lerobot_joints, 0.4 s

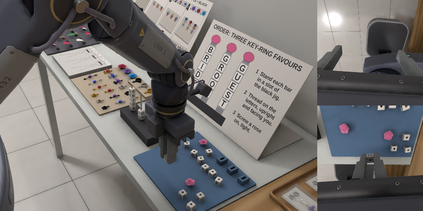R joints -10 46 1 93 -28 47 19, 503 -124 82, 1 1 -100, 20 -98 0, 13. L joints -15 -10 -2 132 -22 65 24, 261 216 230, 0 0 -100, 0 -100 0, 110. Torso joints 530. Base. Camera 230 -654 615, 35 75 -56, 91 -42 0
{"right_j1.pos": -9.5, "right_j2.pos": 46.2, "right_j3.pos": 1.1, "right_j4.pos": 93.1, "right_j5.pos": -28.1, "right_j6.pos": 47.4, "right_j7.pos": 19.0, "right_grip.pos": 12, "left_j1.pos": -15.2, "left_j2.pos": -10.2, "left_j3.pos": -2.2, "left_j4.pos": 132.1, "left_j5.pos": -22.1, "left_j6.pos": 64.6, "left_j7.pos": 23.9, "left_grip.pos": 100, "t1.pos": 529.7, "forward.pos": 0.0, "left.pos": 0.0, "turn_left.pos": 0.0}

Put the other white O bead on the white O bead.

{"right_j1.pos": -19.5, "right_j2.pos": 49.6, "right_j3.pos": 2.6, "right_j4.pos": 83.7, "right_j5.pos": -25.0, "right_j6.pos": 56.6, "right_j7.pos": 26.6, "right_grip.pos": 7, "left_j1.pos": -15.2, "left_j2.pos": -10.2, "left_j3.pos": -2.2, "left_j4.pos": 132.1, "left_j5.pos": -22.1, "left_j6.pos": 64.6, "left_j7.pos": 23.9, "left_grip.pos": 100, "t1.pos": 529.6, "forward.pos": 0.0, "left.pos": 0.0, "turn_left.pos": 0.0}
